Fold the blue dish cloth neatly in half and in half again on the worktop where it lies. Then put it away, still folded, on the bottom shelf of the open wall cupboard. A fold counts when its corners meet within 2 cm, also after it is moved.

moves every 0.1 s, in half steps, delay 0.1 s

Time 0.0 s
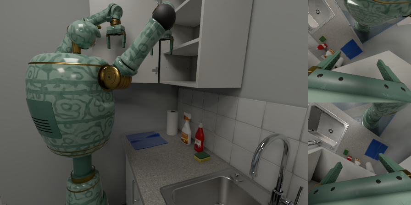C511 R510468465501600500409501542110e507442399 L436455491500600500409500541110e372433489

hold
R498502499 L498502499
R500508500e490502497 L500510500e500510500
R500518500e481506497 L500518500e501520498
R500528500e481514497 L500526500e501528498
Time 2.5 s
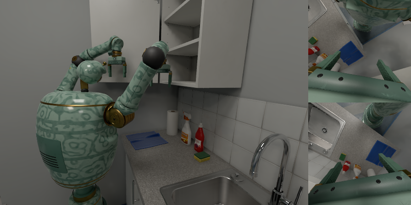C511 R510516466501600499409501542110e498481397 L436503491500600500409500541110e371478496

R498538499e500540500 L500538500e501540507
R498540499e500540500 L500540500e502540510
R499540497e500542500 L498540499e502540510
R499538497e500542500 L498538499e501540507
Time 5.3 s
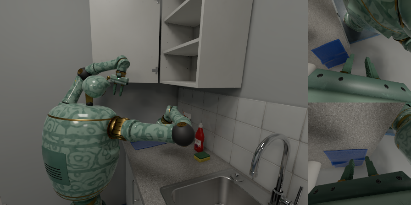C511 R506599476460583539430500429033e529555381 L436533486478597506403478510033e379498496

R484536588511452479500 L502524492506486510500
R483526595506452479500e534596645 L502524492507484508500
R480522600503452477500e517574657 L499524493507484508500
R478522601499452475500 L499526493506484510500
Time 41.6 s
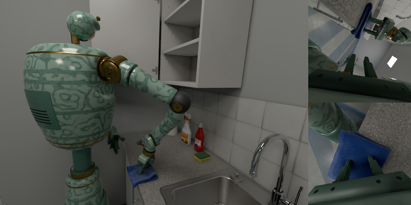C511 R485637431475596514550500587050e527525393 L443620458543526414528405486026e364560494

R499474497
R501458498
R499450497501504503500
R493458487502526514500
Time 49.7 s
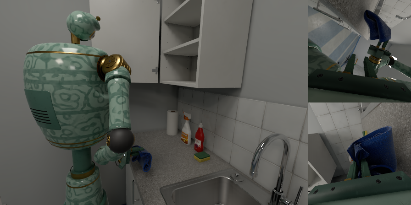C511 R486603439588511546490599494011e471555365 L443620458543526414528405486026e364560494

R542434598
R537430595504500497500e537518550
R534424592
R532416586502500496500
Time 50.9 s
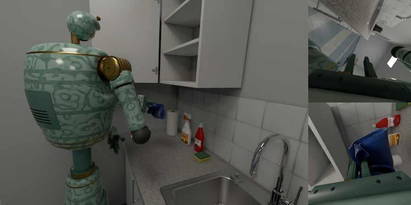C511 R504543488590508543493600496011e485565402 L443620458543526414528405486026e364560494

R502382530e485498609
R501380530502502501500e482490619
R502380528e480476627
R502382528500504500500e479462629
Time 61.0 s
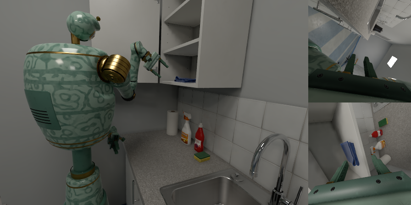C511 R516492481577559524444581482070e457529479 L443620458543526414528405486026e364561494

R565516477504496493463
R572518478504496493500
R572520483502496492500
R571520489502496492500
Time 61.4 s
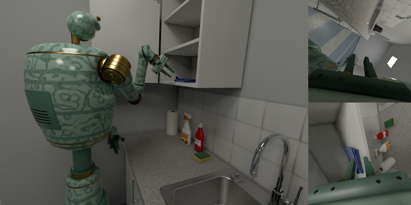C511 R530496477579555528448584482025e468534475 L443620458543526414529405486026e363561494

R566518498504498493500
R559516503503500495500
R547514504502500496500
R533510506
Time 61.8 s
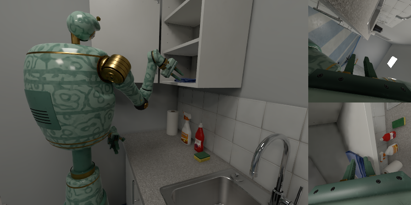C511 R544500477581551529452586482025e479541467 L443620458543526414529405486026e363561494

R518504505501500498500
hold
R498500499
hold
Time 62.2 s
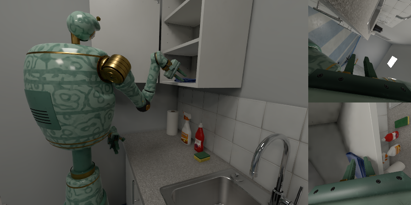C511 R548501478581550530453587483025e483543464 L443620458543526414528405486026e364561494

hold
hold
R500500500
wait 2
R516498504503500495500
R530498507504500488500
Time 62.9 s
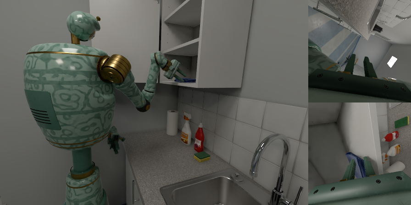C511 R548501478582550530453587483025e483543463 L443620458543526414528405486026e364561494

R536498509503500490500
R535498511504500493500
R530498511503500495500
R527498509502500496500
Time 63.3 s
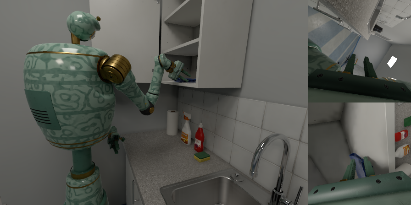C511 R556501480585543531459590485025e489546457 L443620458543526414529405486026e364561494

R515500505
R504500500501500498500
hold
hold
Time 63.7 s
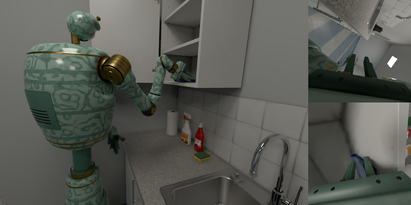C511 R559501481585542531460591486025e492547454 L443620458543526414529405486026e363561494

R498498499500500500475
hold
R500500500
hold
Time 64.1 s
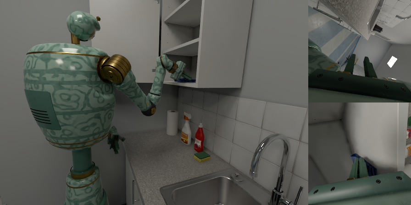C511 R559501481585542531460591486003e492547454 L443620458543526414528405486026e364561494

hold
hold
R493492501501500498500
R486486502500502496500
R482488504500506496500
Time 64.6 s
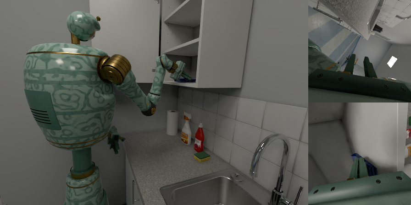C511 R558500481586541531461591486003e492547454 L443620458543526414528405486026e364561494

R481492506502506496500
R481496506502506496500
R482498504500506496500
R490498502
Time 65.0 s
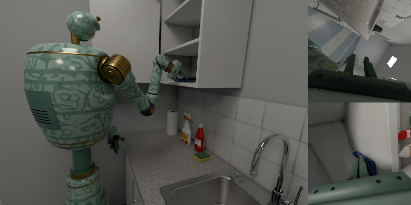C511 R554499483588538527464592489003e490547455 L443620458543526414528405486026e364561494

R497498501
hold
hold
R498500499501500498512
hold
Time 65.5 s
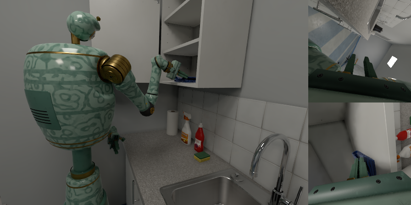C511 R553499483589538526464593489003e489548455 L443620458543526414528405486026e364561494

hold
hold
R498498499
R489498499
R479498496501502503500
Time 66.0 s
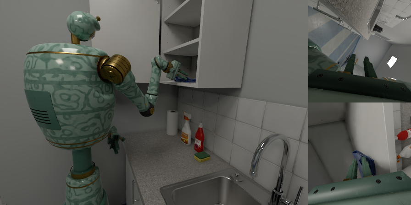C511 R553499483589537526465593489015e489548454 L443620458543526414528405486026e364561494

R472500493
R469498491500500504500
R470498489497498505500
R471498485497496505500
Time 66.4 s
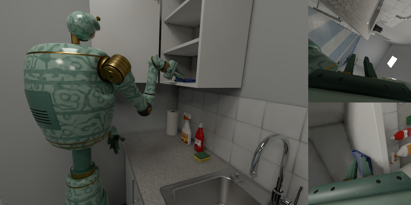C511 R547499482589539526463592490015e485548458 L443620458543526414528405486026e364561494

R474498485499496506500
R474496485499496506500
R485498490498498504500
R495498497
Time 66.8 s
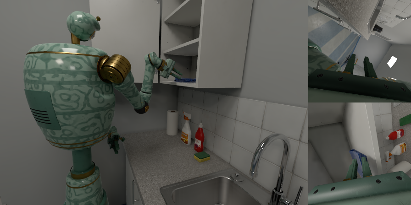C511 R541498478586543528459590487015e479545463 L443620458543526414528405486026e364561494

hold
hold
R476490499498500504540
R450480501498500508540
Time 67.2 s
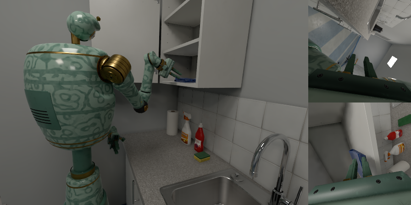C511 R541498478586543528459590487015e479545463 L443620458543526414528405486026e364561494

R436478508497500510531
R436480512495500509500
R440484517495500509500
R444488518497502510500
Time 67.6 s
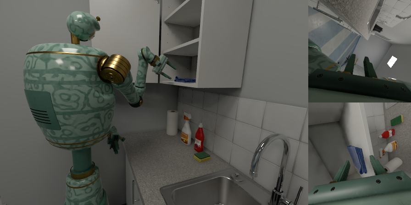C511 R528494479583549527454587485060e469537473 L443620458543526414528405486026e364561494

R448490518498502508500
R458492517497502505500
R478494509498500504500
R495498502
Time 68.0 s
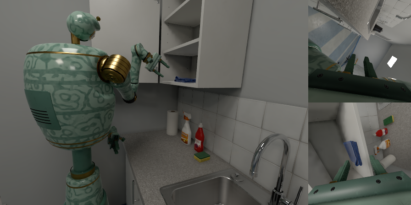C511 R517491483581554525449584484060e459532477 L443620458543526414528405486026e364561494

hold
hold
hold
hold
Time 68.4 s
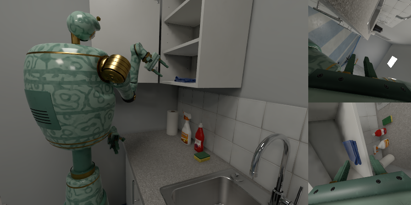C511 R517491484580555525448584484060e458531477 L443620458543526414529405486026e364561494

hold
hold
hold
hold
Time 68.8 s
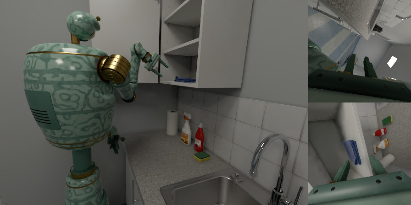C511 R516491484580555525448584484060e458531477 L443620458543526414528405486026e363561494

hold
hold
hold
hold
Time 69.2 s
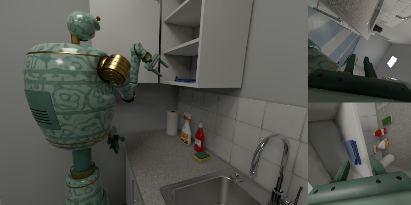C511 R516491484580555525448584484060e458531477 L443620458543526414528405486026e364561494

done
